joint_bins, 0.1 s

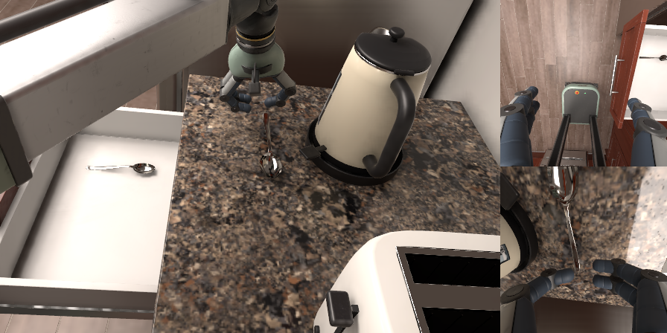R joints 36 91 261 -2 -77 -126, 642 -615 960, 17 -17 -97, 1 99 -17, 23, tips 0 -21 130, 12 19 130, -12 19 131. L joints -20 107 142 0 -107 110, 555 -15 1101, 0 0 -100, 0 -100 0, 126, tips 0 75 145, 12 -74 147, -12 -74 147. Torso joints 673. Camera 15 -528 1435, 70 -10 -71, -2 -99 13

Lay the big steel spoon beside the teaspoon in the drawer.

129 127 130 128 129 127 47 128 128 128 128 128 128 128 128 128 128 128 128 128 128 128 255 128 128 128 128 128 128 128 128 128 128
